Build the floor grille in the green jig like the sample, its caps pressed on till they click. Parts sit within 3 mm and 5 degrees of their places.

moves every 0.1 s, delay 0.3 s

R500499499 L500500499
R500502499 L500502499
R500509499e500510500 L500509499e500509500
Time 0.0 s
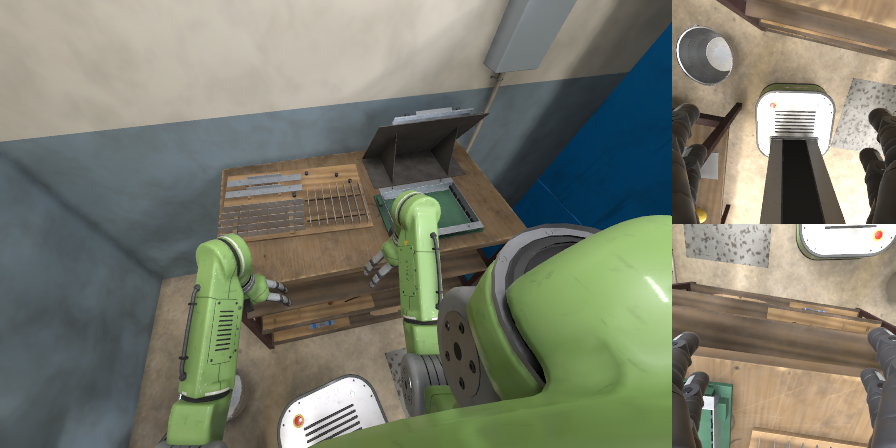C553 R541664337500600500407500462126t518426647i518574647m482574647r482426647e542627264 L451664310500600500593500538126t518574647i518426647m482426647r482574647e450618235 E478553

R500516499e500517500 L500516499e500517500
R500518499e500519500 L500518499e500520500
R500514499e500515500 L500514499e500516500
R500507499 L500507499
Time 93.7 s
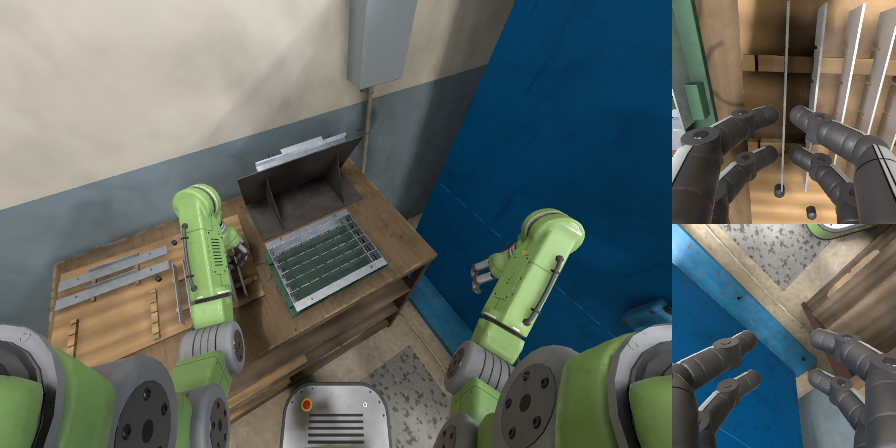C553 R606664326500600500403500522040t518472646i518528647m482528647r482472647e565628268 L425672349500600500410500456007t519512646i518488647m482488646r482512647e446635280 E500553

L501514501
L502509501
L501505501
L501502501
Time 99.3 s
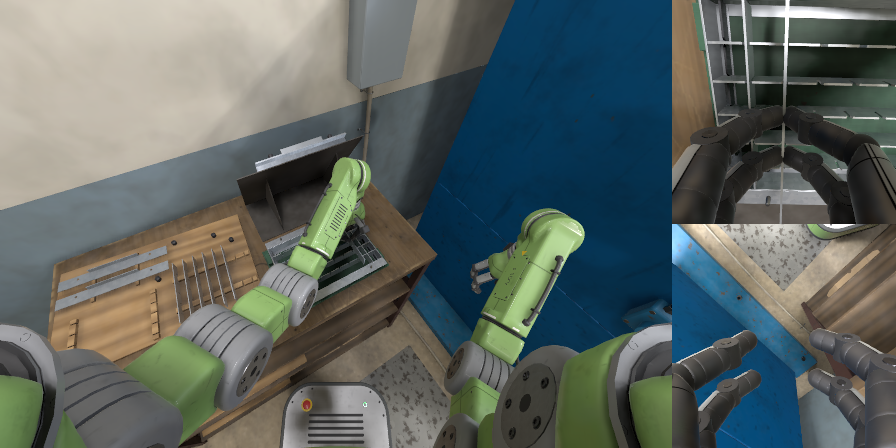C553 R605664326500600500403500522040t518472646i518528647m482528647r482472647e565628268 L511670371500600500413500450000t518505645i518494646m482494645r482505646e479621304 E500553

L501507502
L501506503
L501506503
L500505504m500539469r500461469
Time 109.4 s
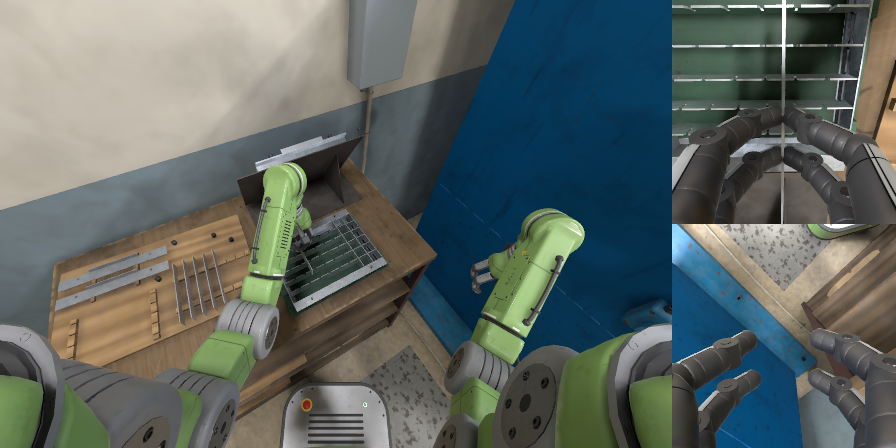C553 R605664326500600500403500522040t518472646i518528647m482528647r482472647e565628268 L481664361500600500412499453000t519504646i518493646m482494646r482505646e465628292 E500553

L539511511
L525514507
L512515504
L504511503
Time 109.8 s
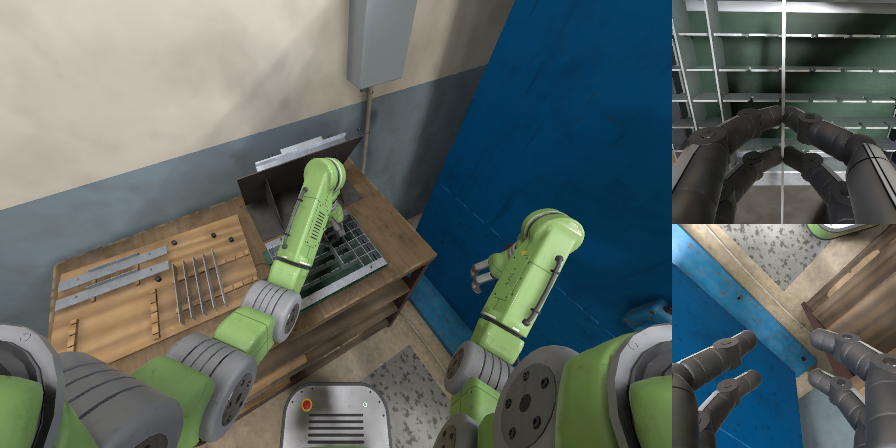C553 R605664326500600500403500522040t518472646i518528647m482528647r482472647e565628268 L499665365499600500412499452000t519504646i518493646m482494646r482505646e474626299 E500553

hold
hold
hold
hold
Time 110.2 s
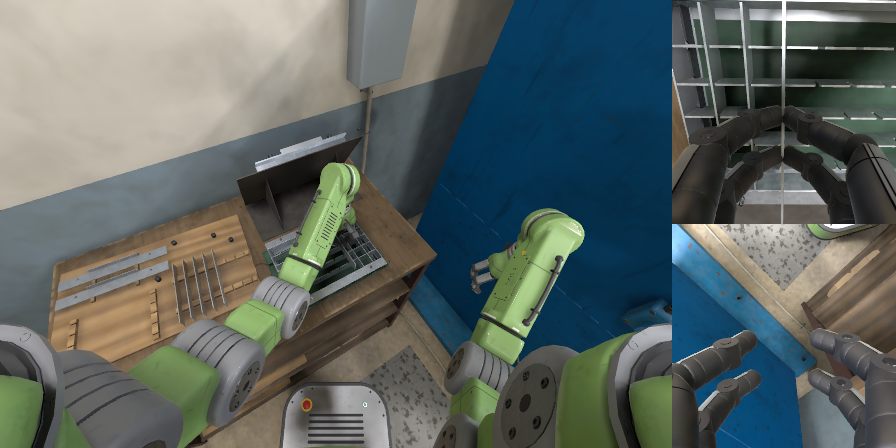C553 R605664326500600500403500522040t518472646i518528647m482528647r482472647e565628268 L504670366500600500412500452000t519504646i518493646m482494646r482505646e475626299 E500553

hold
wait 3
L502503501499500499500
L502506501498500498500
L501507501498500497500
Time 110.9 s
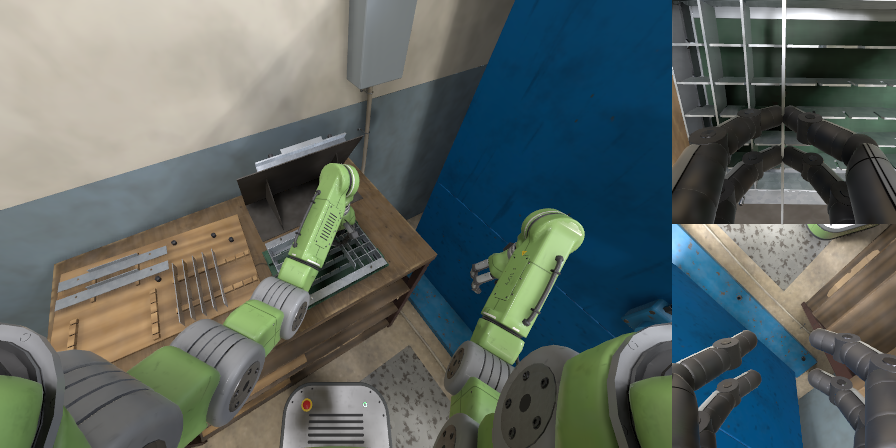C553 R605664326500600500403500522040t518472646i518528647m482528647r482472647e565628268 L503669366500600500412500452000t519504646i518493646m482494646r482505646e475626299 E500553

L501506502
L501506502499500499500
L501507502
L501507502
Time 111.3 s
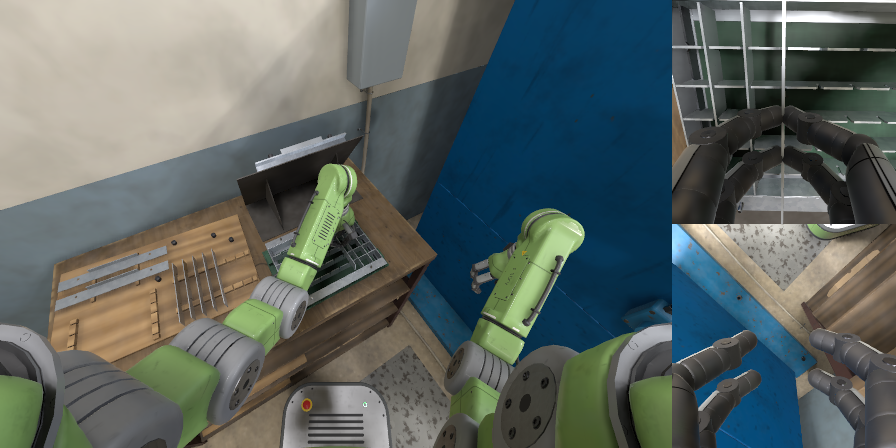C553 R605664326500600500403500522040t518472646i518528647m482528647r482472647e565628268 L504671366503600498412502452000t519504646i518493646m482494646r482505646e474627299 E500553

L500505504
L499503504
L500504503
L501505502501500501500
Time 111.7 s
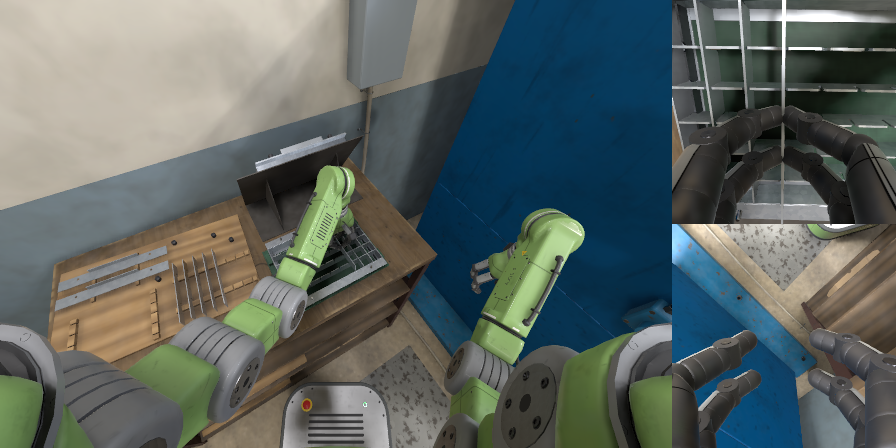C553 R605664326500600500403500522040t518472646i518528647m482528647r482472647e565628268 L503673367504600497412502452000t519504646i518493646m482494646r482505646e474627300 E500553

L501506501502500501500
L501507501502500501500
L501507500502500501500
L502507500502500501500
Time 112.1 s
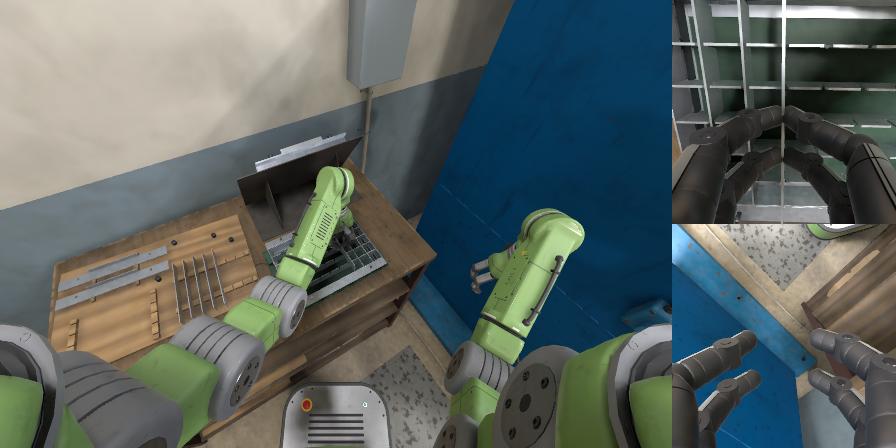C553 R605664326500600500403500522040t518472646i518528647m482528647r482472647e565628268 L503675367503600499412502452000t519504646i518493646m482494646r482505646e474627299 E500553

L502507501
L502507501
L502507501
L501507501
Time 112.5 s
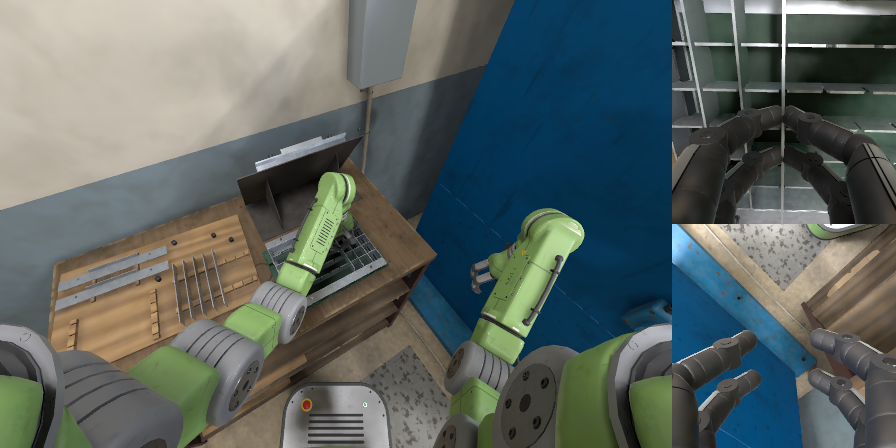C553 R605664326500600500403500522040t518472646i518528647m482528647r482472647e565628268 L503677366502600501412502452000t519504646i518493646m482494646r482505646e474629297 E500553

L501506501
L501506501
L501505502
L501504502
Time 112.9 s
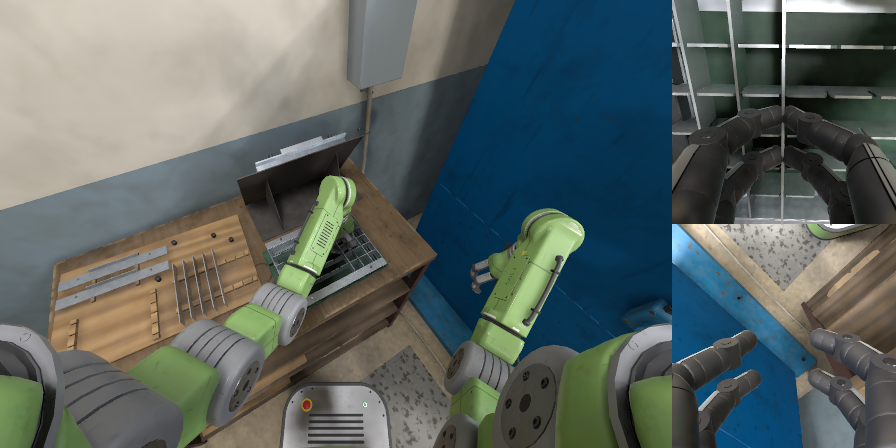C553 R605664326500600500403500522040t518472646i518528647m482528647r482472647e565628268 L504679366502600501412502452000t519504646i518493646m482494646r482505646e474629297 E500553

hold
L501503501t500473482m500540468
hold
hold
